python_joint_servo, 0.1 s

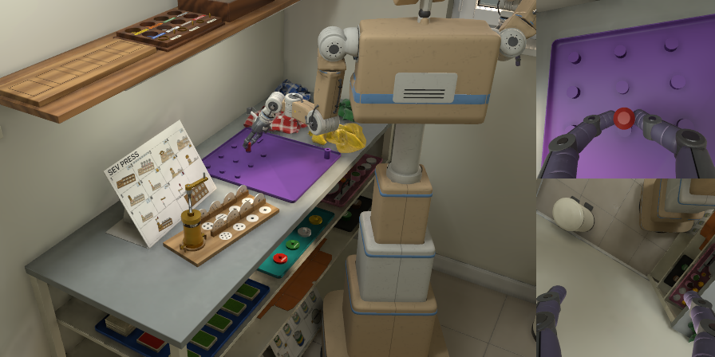R joints -30 143 19 111 -51 33 56, 360 -390 416, 0 0 -100, 0 100 0, 126, tips 0 -74 146, 0 74 147. L joints 1 1 31 91 43 -62 73, 276 577 92, 15 46 -87, 85 -51 -13, 14, tips 0 14 145, 0 -16 146. Torso joints 754. Base. Camera -1884 442 1285, 85 2 -53, 2 -100 0
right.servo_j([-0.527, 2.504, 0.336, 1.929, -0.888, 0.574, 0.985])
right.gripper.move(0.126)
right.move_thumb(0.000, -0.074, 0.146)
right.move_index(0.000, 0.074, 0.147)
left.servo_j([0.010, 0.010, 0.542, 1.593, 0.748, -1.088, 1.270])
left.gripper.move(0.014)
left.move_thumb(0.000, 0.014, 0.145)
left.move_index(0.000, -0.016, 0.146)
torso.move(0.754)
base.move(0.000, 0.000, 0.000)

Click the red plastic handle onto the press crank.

right.servo_j([-0.529, 2.505, 0.337, 1.928, -0.888, 0.574, 0.985])
left.servo_j([-0.050, 0.022, 0.622, 1.651, 0.769, -1.129, 1.256])
left.gripper.move(0.000)
left.move_thumb(0.000, -0.008, 0.133)
left.move_index(0.000, 0.020, 0.126)
